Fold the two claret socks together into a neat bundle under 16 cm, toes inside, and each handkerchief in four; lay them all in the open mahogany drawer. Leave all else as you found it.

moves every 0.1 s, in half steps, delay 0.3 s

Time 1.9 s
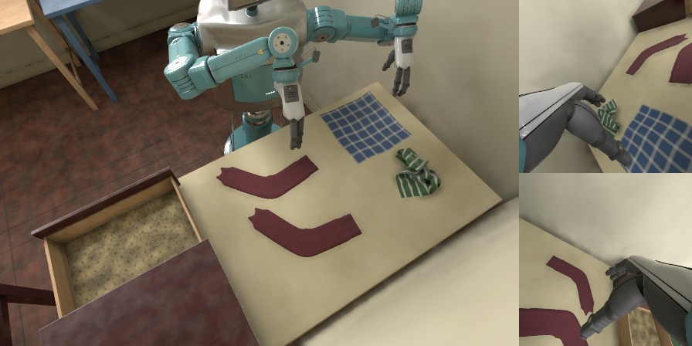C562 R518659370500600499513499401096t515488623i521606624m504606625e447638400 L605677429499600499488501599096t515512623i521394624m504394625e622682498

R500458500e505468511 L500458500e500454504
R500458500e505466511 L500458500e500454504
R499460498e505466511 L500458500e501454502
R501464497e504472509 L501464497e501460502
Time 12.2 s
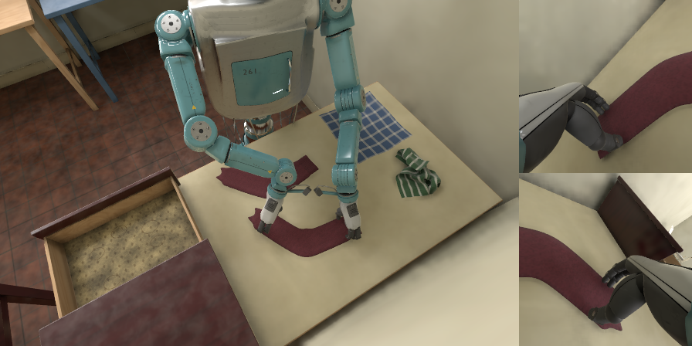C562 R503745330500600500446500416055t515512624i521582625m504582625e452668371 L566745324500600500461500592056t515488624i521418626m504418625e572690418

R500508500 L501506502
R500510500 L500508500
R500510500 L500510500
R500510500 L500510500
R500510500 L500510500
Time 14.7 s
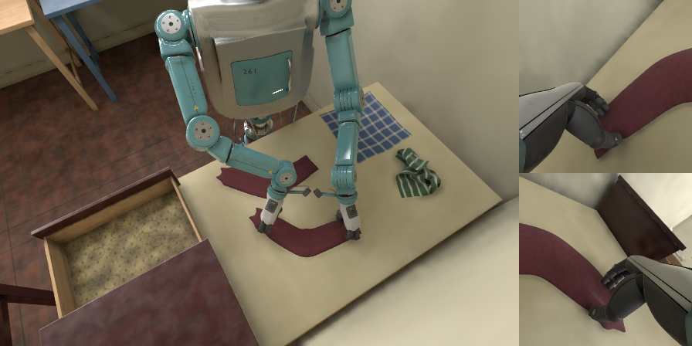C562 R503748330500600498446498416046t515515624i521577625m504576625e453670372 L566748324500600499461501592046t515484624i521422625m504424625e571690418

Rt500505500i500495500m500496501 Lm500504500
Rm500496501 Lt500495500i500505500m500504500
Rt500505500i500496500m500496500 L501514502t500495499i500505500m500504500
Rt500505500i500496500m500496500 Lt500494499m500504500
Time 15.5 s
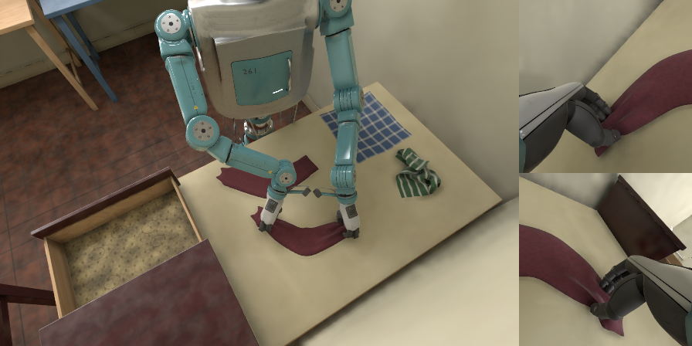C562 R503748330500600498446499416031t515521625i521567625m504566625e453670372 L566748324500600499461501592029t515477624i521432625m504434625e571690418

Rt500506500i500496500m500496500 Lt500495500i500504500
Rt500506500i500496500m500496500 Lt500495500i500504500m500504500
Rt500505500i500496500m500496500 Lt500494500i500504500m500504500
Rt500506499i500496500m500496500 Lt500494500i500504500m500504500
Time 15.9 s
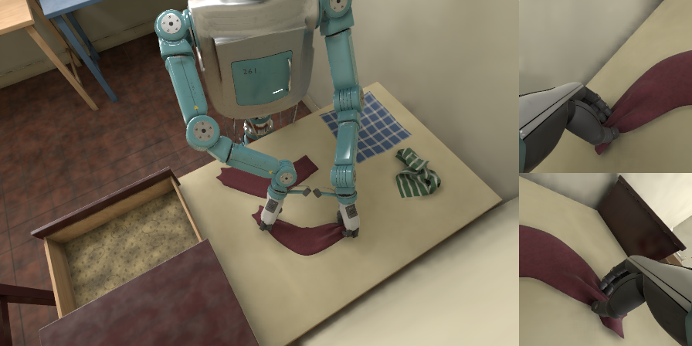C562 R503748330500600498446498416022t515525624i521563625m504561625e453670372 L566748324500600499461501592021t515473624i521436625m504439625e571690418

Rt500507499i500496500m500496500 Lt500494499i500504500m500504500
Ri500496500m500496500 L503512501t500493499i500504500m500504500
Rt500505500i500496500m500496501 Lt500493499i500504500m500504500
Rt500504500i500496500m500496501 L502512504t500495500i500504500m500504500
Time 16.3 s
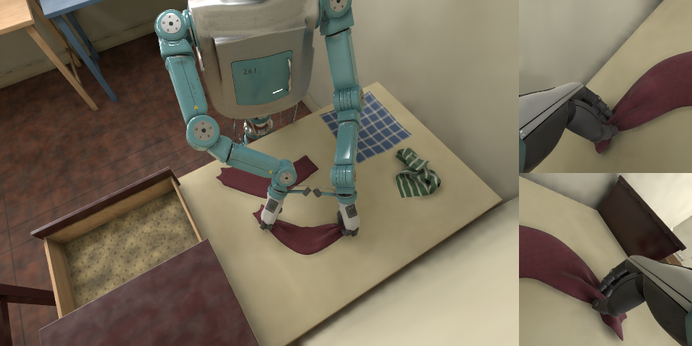C562 R503748330500600499446499416012t515529624i521558625m504556625e453670373 L566747324500600499461501592012t515469625i521441625m504444625e571690418

R499512503t500505500i500496500m500496500 Lt500495500i500504500m500504500
Rt500506500i500496500m500496500 L500514504t500494500i500505500m500505500
R499510503t500507499i500495499m500496500 Lt500497500i500506500m500505500
Rt500502499i500495499m501500500 Lt500498499i500506499m500500499
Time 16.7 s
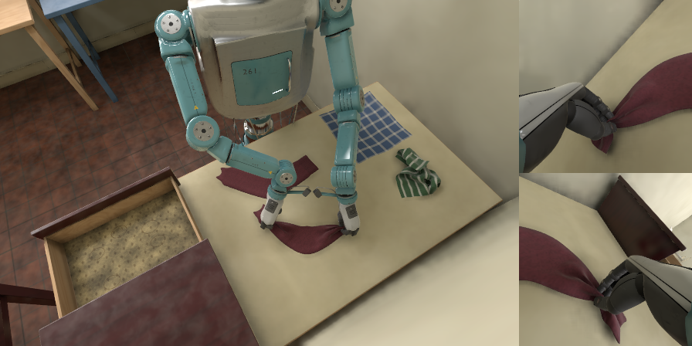C562 R502748329499600498446498416003t515533625i521553625m504551625e453670372 L566747324500600499461501592004t515465625i521445625m504447625e571690418

Rt500509497m500498499 Lt501492498i500504499m500503499
R501512502t501516495i499492497m500496498 Lt501485496i499507497m500504498
R501510502502500499500t501521493i498489495m500494497 L500514504t502479494i499510496m500507498
Lt502477493i499512495m500507497
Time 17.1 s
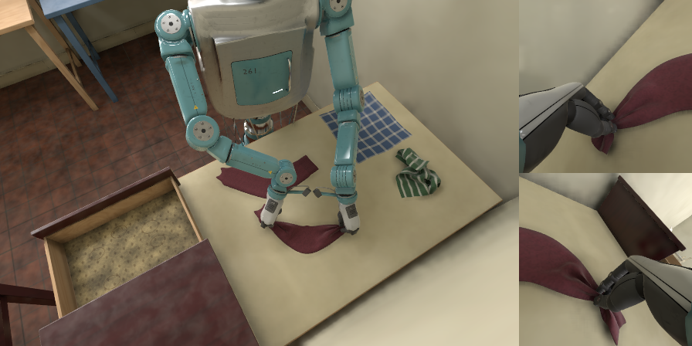C562 R502747330499600498446498416001t516533625i521551626m504549625e453670372 L566747324501600499461501592002t515466626i521449626m504449626e571690418

L502514504
Lt502478492m501508496
Li498513495
hold
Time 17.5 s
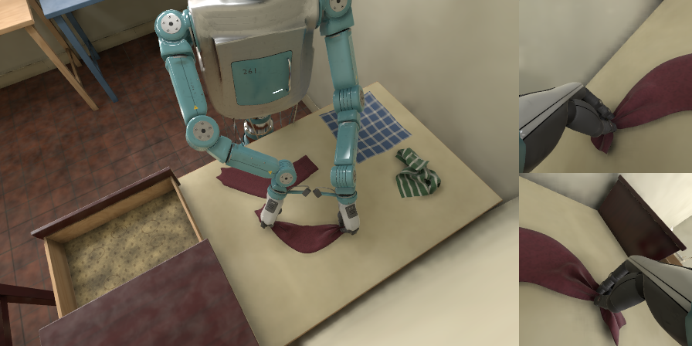C562 R503748330500600499446499416000t515534625i520550625m504549625e453670372 L566747324501600499461501592000t515464626i522448626m504449626e571690418

hold
R496500506 L497502510
R492488512503500501500 L494490517503498501500
R485464521 L488468529
R477446529502500499500 L480450541501498502500
R470450538502496499500 L470450553503496501500
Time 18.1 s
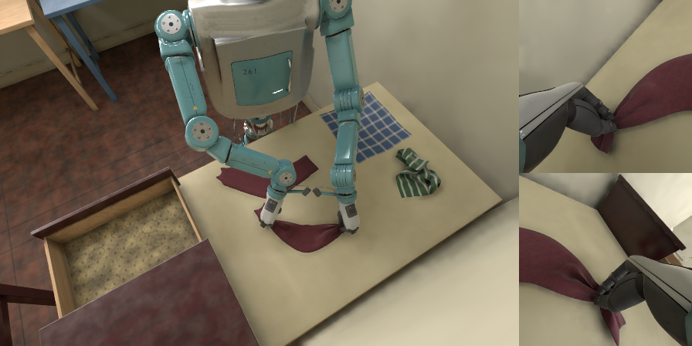C562 R502747331500600500446499416000t515535625i520551625m504549625e451670372 L565747326500600500461500592000t514464626i521448626m504449626e572692420

R464464543502492499500 L463464563502492499500
R454482547501490502500e442486489 L455482570502490499500
R449494551501488502500 L449494577500488500500
R449500551503486501500 L447498578500486500500
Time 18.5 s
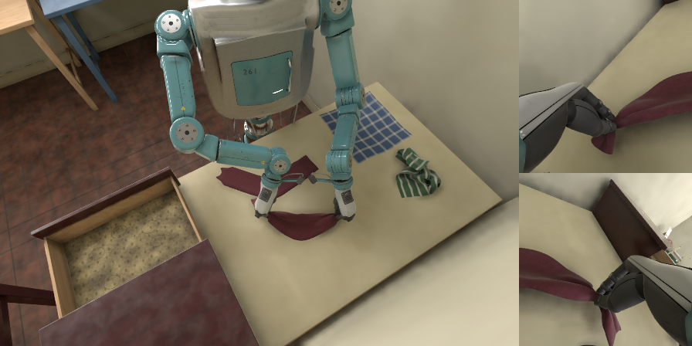C562 R496737339500600500449500414000t515535625i520551625m504549625e440666368 L559737336500600500458500591000t514464626i521448626m504449626e575696427

R448500552502486499500 L446500578503486501500e479524543
R448500552500486500500 L445500576503486501500e477522540
R449502551500488500500 L447502578502486499500e474522541
R454506551501490502500 L453506575502488499500e474520543
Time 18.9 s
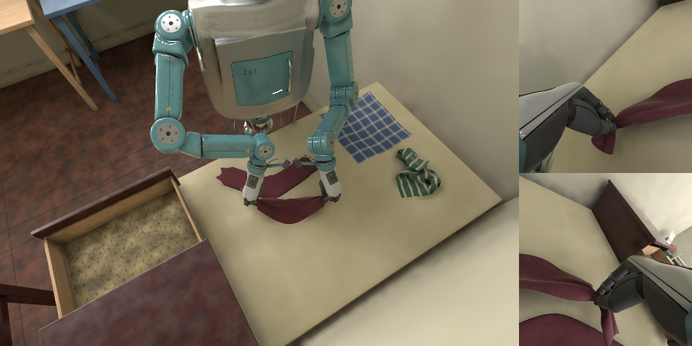C562 R485736349500600500457500410000t515535625i520551625m504549625e427665368 L549736353500600500449500586000t514464626i521448626m504449626e571702437

R461510553501490502500 L460510570502490499500e479516543
R472518554 L470518564500494500500e488514546
R483526552502496499500 L481526560500496500500e497510546
R489532552 L488530557
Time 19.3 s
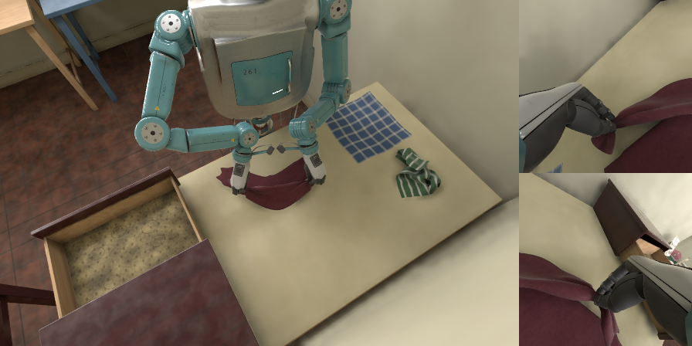C562 R475736361500600500465500406000t515535625i520551625m504549625e417665370 L539737369500600501442499581000t514464626i521448626m504449626e566706447

R491532551 L491532551
R494532543 L493532542503500501500
R496526532e510518509 L496528532
R497520519 L497520519
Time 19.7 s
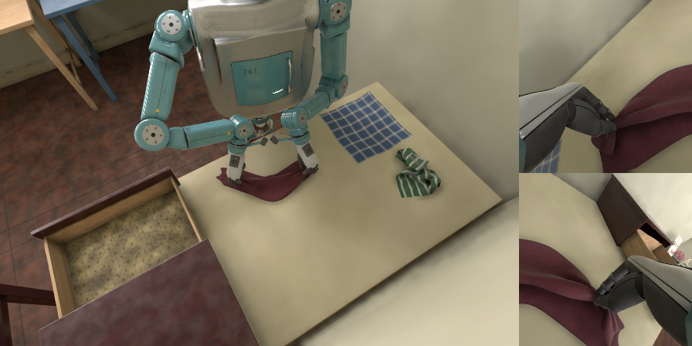C562 R472743372500600501467501406000t515535625i520551625m504549625e416671373 L535743381500600500440500580000t514464626i521448626m504449626e566708457

R499512509 L497512510
R499506503
hold
L501506502
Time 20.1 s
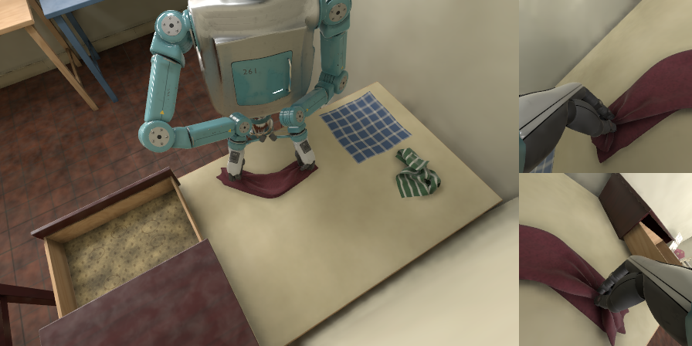C562 R472747377500600501467501406000t515535625i520551625m504549625e417674375 L535747386499600501440499580000t514464626i521448626m504449626e567708461

R500502500
Ri500489496 Li499512495m501507497
Rt501510497i501499499m500504500 Lt502489496i500502498m500498499
R501502502t500491500i502520502m500517501 L499504503t501509499i500484501m500487499
R502504504t500478500i501527501m500527501 L497504503t501524499i500473500m500471499
R502500504t500474500i500530500m501524500 L499500503500500500500t501527499i499476499m500472500
R499482503t500483499i500525497m501521498 L500482500t500519499i499475497m500476499
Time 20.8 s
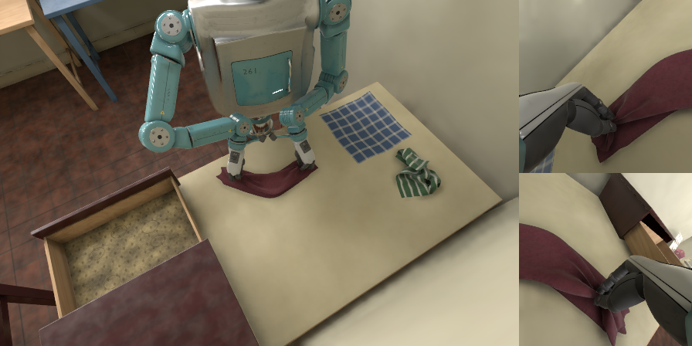C562 R472747377500600501467501406001t515535625i520552626m504552625e418674375 L535747386499600501440499580002t514463625i522447626m504447626e567708462

R499458498i500518496m501518498 L502458499t500507499i498482497m500485498
R502430495500498500500t500499500i500506499m500508500e495468483 L504428494i500492500m500496500
R506414493500494500500i500497501m500500501e497458477 L509414490500502500500i500502501m500503501
R516426491500484500500i500494502m499496501e500458478 L525426481500506500500i501506502
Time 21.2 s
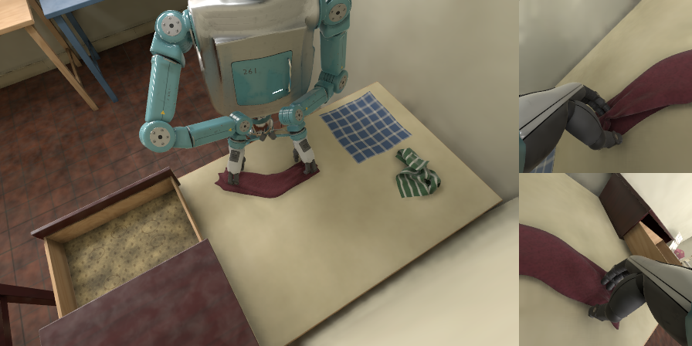C562 R472744378500600501467501406055t515512624i521584625m504580624e417673374 L534744387499600501440499580057t515488624i521418624m504416625e567709461

R527448487501474502500i500495501 L538446472500508500500
R535464486501468502500 L548460465500508500500
R539468484500464500500m500499500 L550466464500510500500m500501500
R541470483499462498500 L552468464500510500500e540484471
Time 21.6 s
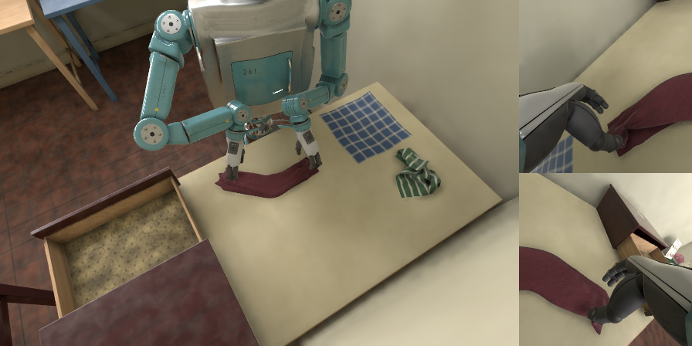C562 R474729376500600501474501403057t515511625i521584625m504584625e417664370 L538728384499600501443499582058t515489624i521416625m504417625e569707455

R541472483500462500500 L551466462499510498500e542482470
R541472483500464500500 L553466461499510498500
R539472484502464499500 L554468463500510500500
R539472484501462497500e498458490 L552468464500510500500
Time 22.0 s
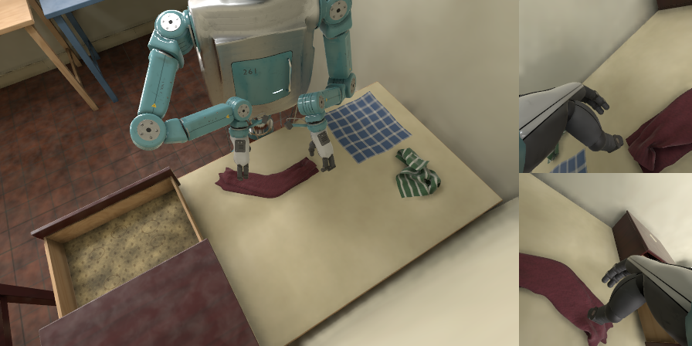C562 R482722372499600500501500400056t515511625i521582625m504583625e418657366 L549721376499600501449499586057t515489624i521418626m504417625e577704449

R538472482499462498500 L552468464500510500500
R538470482500462500500 L552466464500510500500
R539470484500464500500 L554466463498510501500
R539472484500464500500 L551468462497510499500
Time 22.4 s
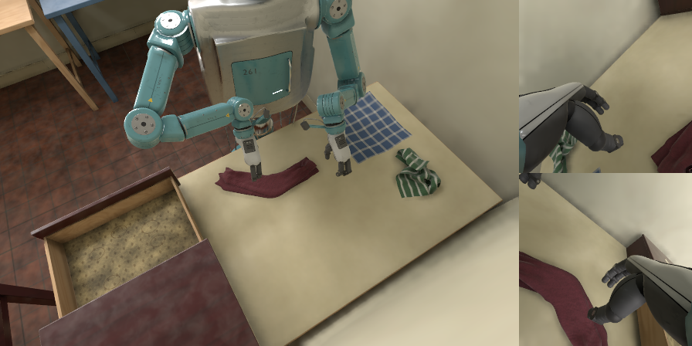C562 R492715368500600500532501405056t515511625i521582625m504583625e418649364 L561713367500600501456499590056t515489624i521418626m504418625e583700443

R541472483502462499500 L552468464499510498500
R541472483502462499500e503464497 L552468464500510500500
R539472484499464498500e507466497 L554468463500510500500
R539472484499464498500e507466497 L554468463498510501500
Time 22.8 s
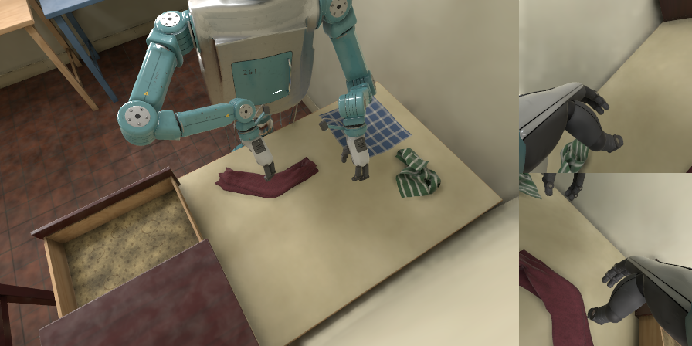C562 R500709365499600501556501417056t515511625i521582625m504583625e419642363 L572706359500600501463500593056t515489624i521418626m504418625e590695438

R539472484500462500500 L552468464498510501500
R539472484500462500500 L551466462499510498500
R537474485499464498500 L550468464499510498500
R531478487499472498500 L540474471498508501500
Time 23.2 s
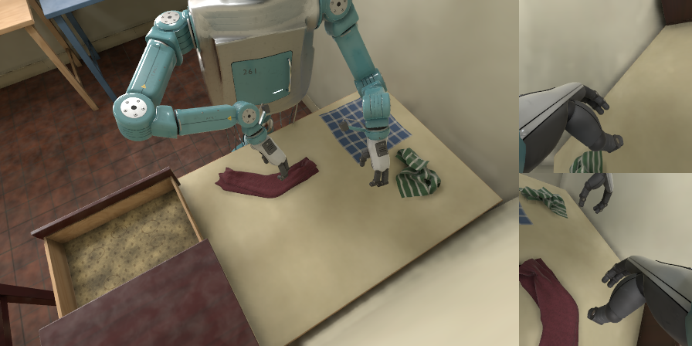C562 R508704362499600500574501433056t515511625i521582625m504583625e421634363 L582700352499600500469500595056t515489624i521418626m504418625e595688434

R522482491500480500500 L528482480
R511490495500488500500 L515490490500502500500
L506496498
hold
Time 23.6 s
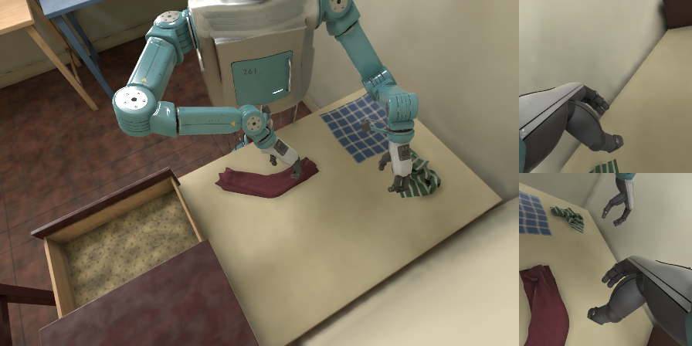C562 R515698359499600500588500452056t515511625i521582625m504583625e424630362 L592694345499600500476500597056t515489624i521418626m504418625e598683429

L500500500
hold
B500494503
B500484507
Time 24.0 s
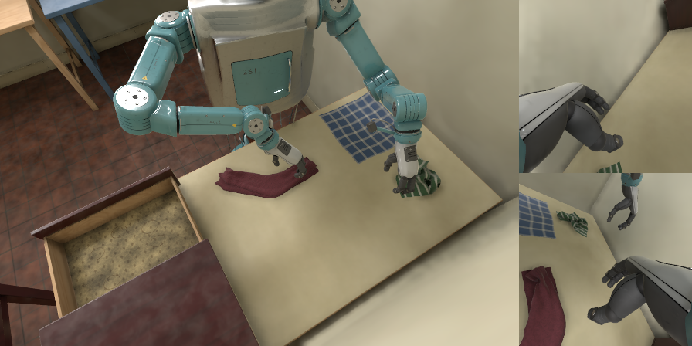C562 R516698358500600500590500456056t515511625i521582625m504583625e424629362 L593693344500600500476500597056t515489624i521418626m504418625e598682429

B499473512
R495500498 B499462517
B500453522
B501446525
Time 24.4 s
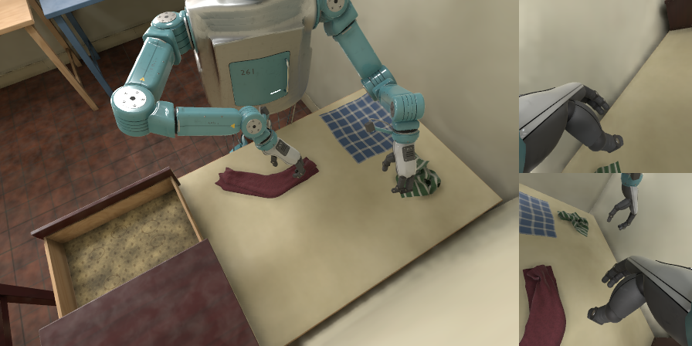C562 R512698358499600500591501458056t515511625i521582625m504583625e420629359 L589693345499600500474500597056t515489624i521418626m504418625e592682429

B501441528
B501437529
B500435530
B500436530
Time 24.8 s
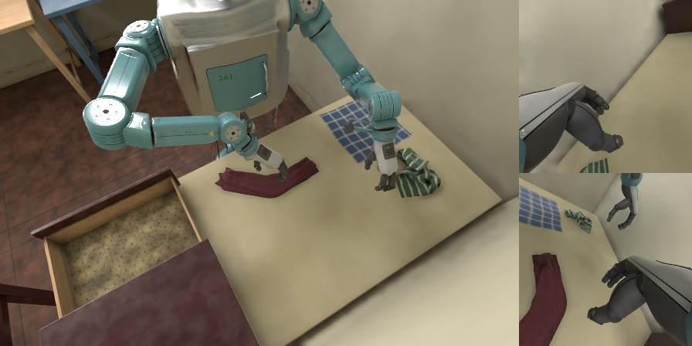C562 R495698353499600500594500466056t515511625i521582625m504583625e405629348 L573693347499600500466500594056t515489624i521418626m504418625e572682431

B501439529
B501443527
B500448524
B500456520
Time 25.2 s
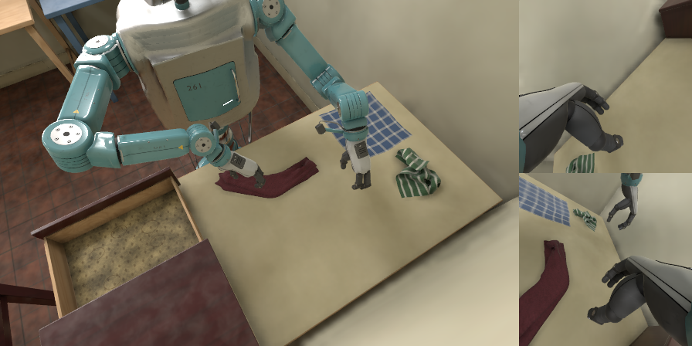C562 R478698346500600500597500474056t515511625i521582625m504583625e389629334 L556693347500600500458500591056t515489624i521418626m504418625e547682432

B500466516
B500476511
B500487506
hold
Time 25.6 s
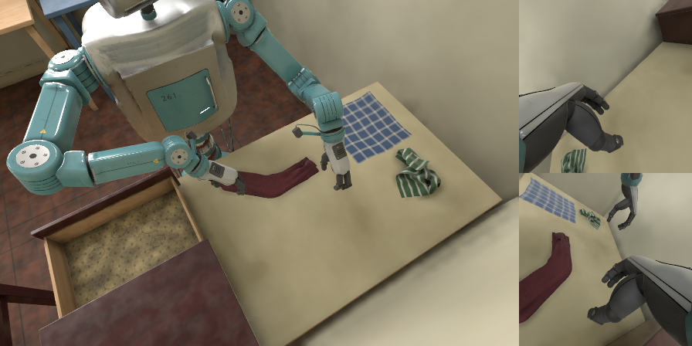C562 R467698341500600500598500480056t515511625i521582625m504583625e378629322 L545693347500600500452500588056t515489624i521418626m504418625e530682430

hold
hold
hold
hold
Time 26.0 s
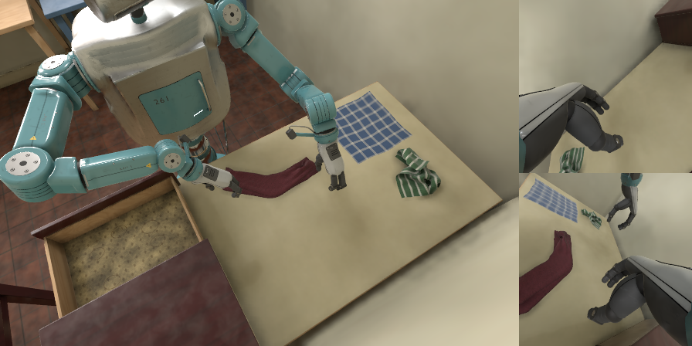C562 R466698341500600500598500480056t515511625i521582625m504583625e376630320 L544693347500600500452500588056t515489624i521418626m504418625e527682430

hold
hold
hold
R503502501
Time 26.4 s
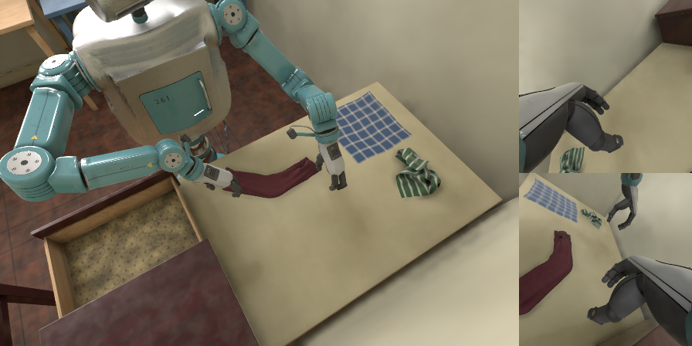C562 R466698341500600500598500480056t515511625i521582625m504583625e376629320 L544693347500600500452500588056t515489624i521418626m504418625e527682430

R511508506498496501500e513516501
R523518514496490500500e518534501
R536528524495486498500e530552505
R545536531495484498500e539568510
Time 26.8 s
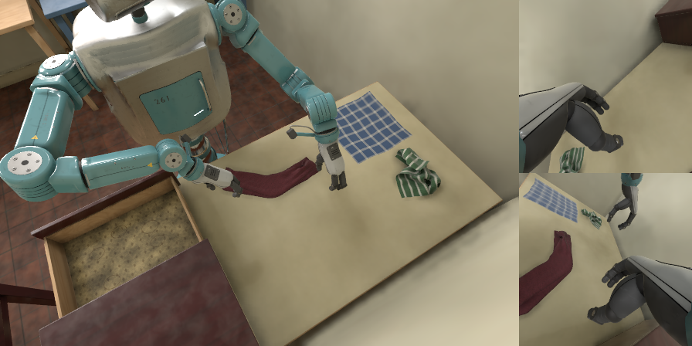C562 R468699342499600499598500483056t515511625i521582625m504583625e377631321 L544693347500600500452500588056t515489624i521418626m504418625e527682430

R552544542495484498500e546584518
R556546546497484497500e545596527
R556550553498484496500e546604538
R552550554499486498500e541604548
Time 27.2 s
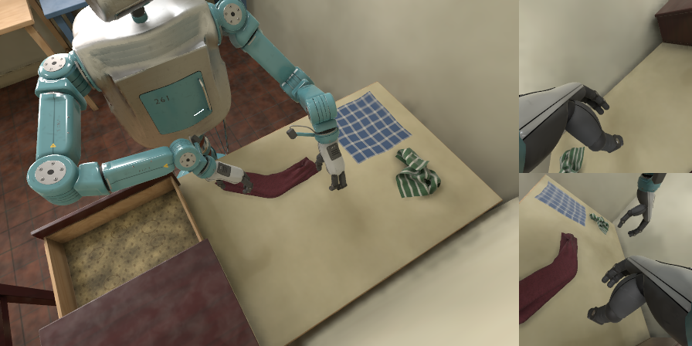C562 R476706348501600496600499493056t515511625i521582625m504583625e386644323 L544693347500600500452500588056t515489624i521418626m504418625e527682430

R546550555502490499500e536600557
R536548552504494498500e529592560
R528546547504496500500e522580560
R520538539503498503500e516566556
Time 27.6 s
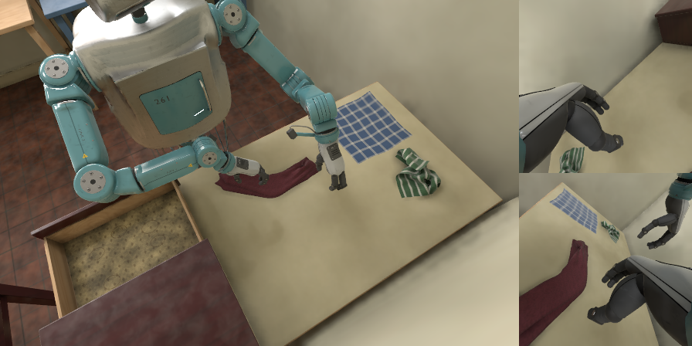C562 R488716359502600496600498503056t515511625i521582625m504583625e395666332 L544693347500600500452500588056t515489624i521418626m504418625e527682430

R513530531503498503500e513548547
R506522521e507532532
R502512510e502516516
R501504502500500500500
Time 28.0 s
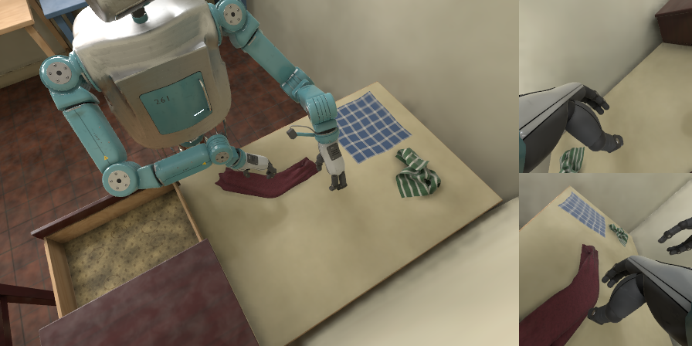C562 R492725368500600499600500505056t515511625i521582625m504583625e399680344 L544693347500600500452500588056t515489624i521418626m504418625e527682430

hold
hold
R498506501t500494500i500505500m500505500
R498514501t500489500i500511500m500511500
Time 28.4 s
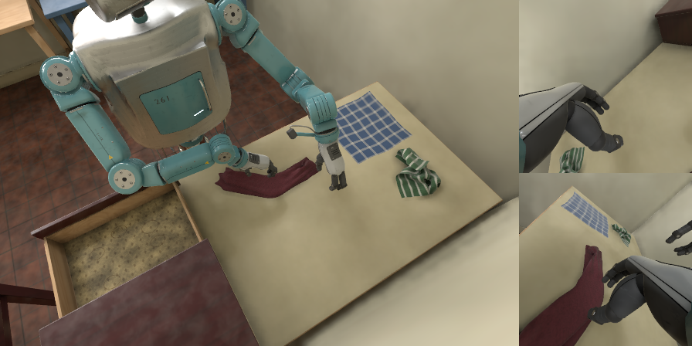C562 R493726369500600500600500505056t515511625i521582625m504583625e399682346 L544693347500600500452500588056t515489624i521418626m504418625e527682430

R500522500t500489500i500511500m500511500
R500522500
R500520500502500499500
R500518500
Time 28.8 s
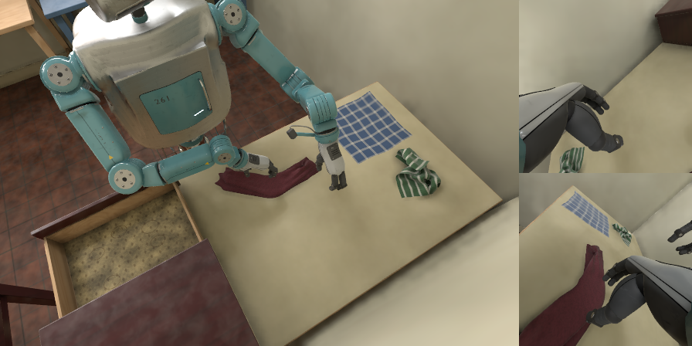C562 R493729369500600500600500505076t515501625i521593626m504593625e399683347 L544693347500600500452500588056t515489624i521418626m504418625e527682430

hold
hold
hold
R500514500
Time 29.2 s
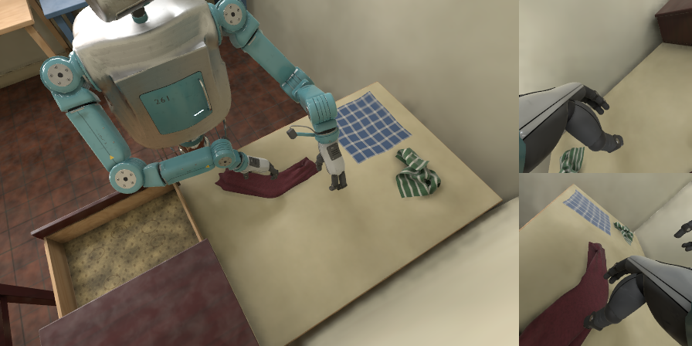C562 R493732369500600501600500505079t515499625i521594625m504594625e398684348 L544693347500600500452500588056t515489624i521418626m504418625e527682430

R502530499
R502550499498500501500
R500562500
R499558503
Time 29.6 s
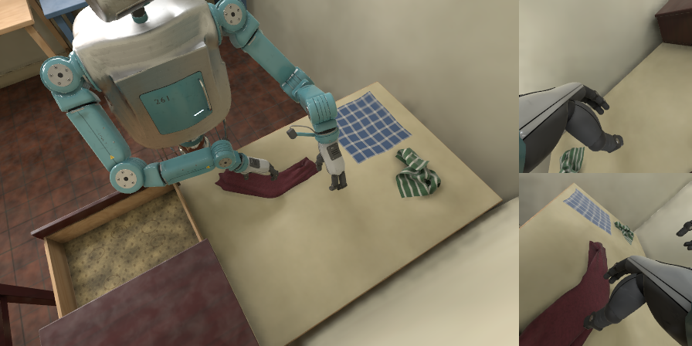C562 R493735369500600501600500505079t515499625i521594625m504594625e398685349 L544693347500600500452500588056t515489624i521418626m504418625e527682430

R500542500
R500526500
R500514500
R499512498
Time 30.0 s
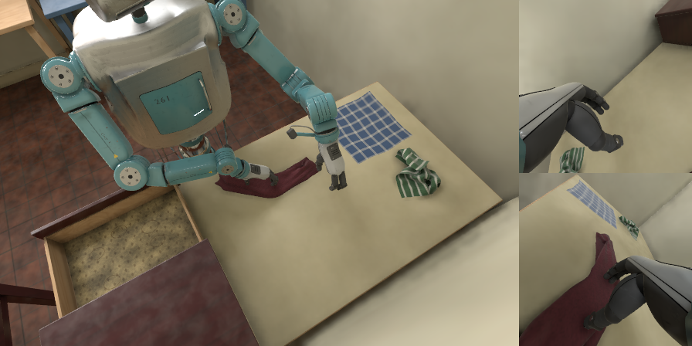C562 R493747369500600500600500505079t515499625i521594625m504594625e399689353 L544693347500600500452500588056t515489624i521418626m504418625e527682430

Rt500501500
hold
Rt500502500
Ri500501500m501502501
Rt500504500i500498500m500497501
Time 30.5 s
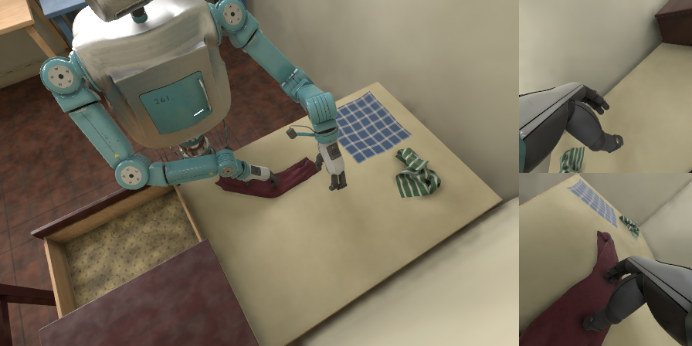C562 R493747369501600500600499505080t515498624i521594625m504593625e399689353 L544693347500600500452500588056t515489624i521418626m504418625e527682430

Rt500506500i500495500m500494501
R496510500t500506500
Rt500507500i500495500m500495500
Rt500507500i500495500m500495500
Rt500507500i500495500m500495500
Rt500507500i500495500m500495500
Rt500507500i500494500m500495500
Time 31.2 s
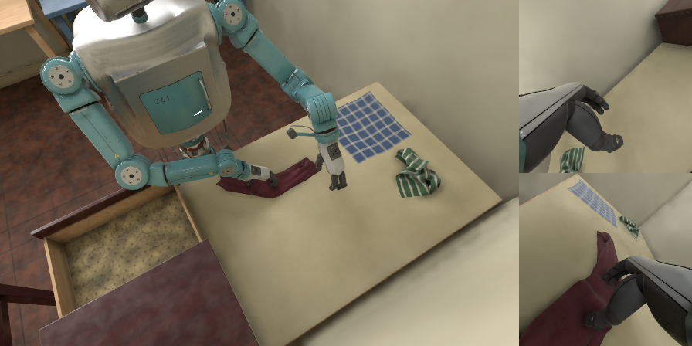C562 R493747369501600500600499505069t515504624i521588625m504588625e399689353 L544693347500600500452500588056t515489624i521418626m504418625e527682430

Rm500495500
Rt500506500i500494500m500495500
R497512499i500495500m500496500
Rt501506501i500495501m500496501
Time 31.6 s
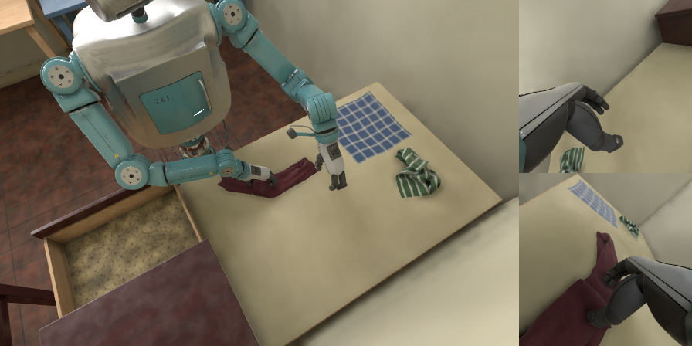C562 R493747369501600500600499505060t515509624i521584625m504584625e399689353 L544693347500600500452500588056t515489624i521418626m504418625e527682430

R495512498t501506501i500495500m500496501
Ri500495500m500496501
R495512498i500495500m500495500
Rt500505500i500495500m500495500
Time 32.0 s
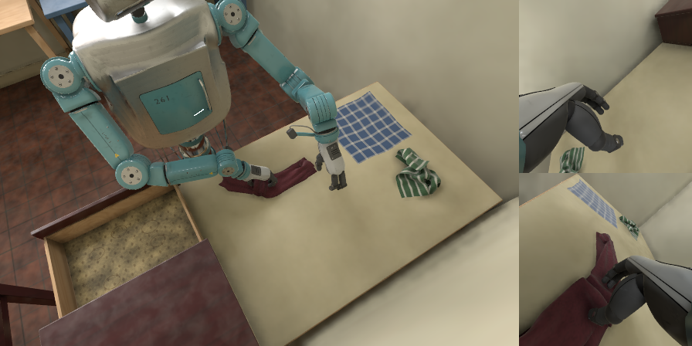C562 R493747369501600500600499505052t515512624i521580626m504579625e399689353 L544693347500600500452500588056t515489624i521418626m504418625e527682430

Ri500495500m500495500
Rt500505500i500494500m500495500
R495510498t500505500i500495500m500495500
Rt501505500i500495500m500495500
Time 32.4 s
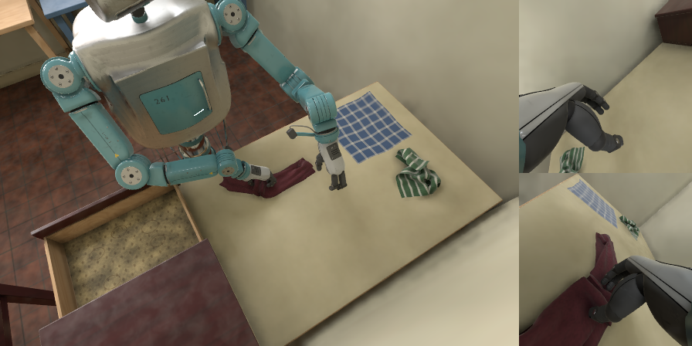C562 R493747369501600500600499505045t515514625i521575626m504574625e399689353 L544693347500600500452500588056t515489624i521418626m504418625e527682430

Rt501506500i500494500m500496500
R497512499t500506500i500494500m500496500
Rt500506500i500494500m500496501
Rt500506500i500494500m500496501
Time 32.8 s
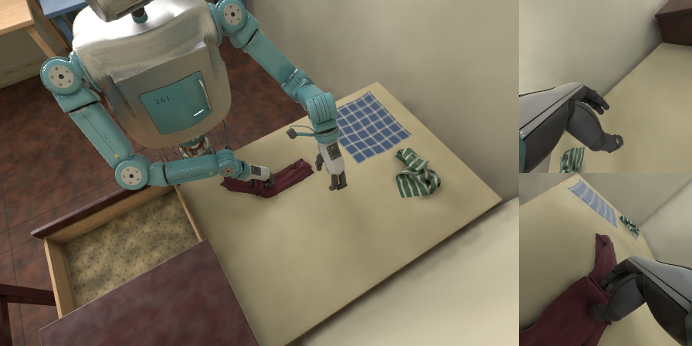C562 R493747369501600500600499505036t515517625i521570626m504568625e399689353 L544693347500600500452500588056t515489624i521418626m504418625e527682430

Rt501507500i500494500m500495500
R495510498t501507500i500494500m500494500
Rt501507500i500493500m500495500
Rt500508499i500493499m500495500
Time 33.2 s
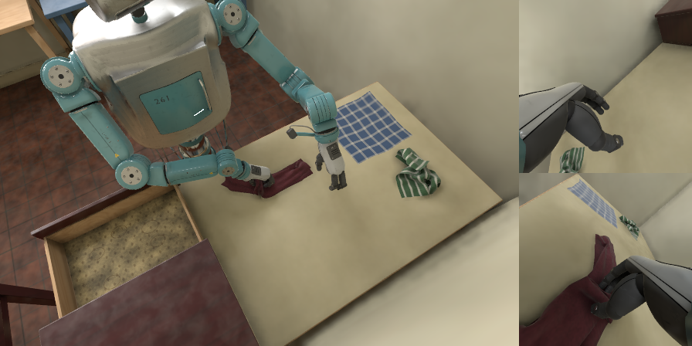C562 R493747369501600500600499505026t515522625i521563626m504563625e399689353 L544693347500600500452500588056t515489624i521418626m504418625e527682430

Rt500508499i500493499m500495500
Rt500507499i500493499m500495500
Rt500506500m500495500
R496512500t500501500i500494500m500495500
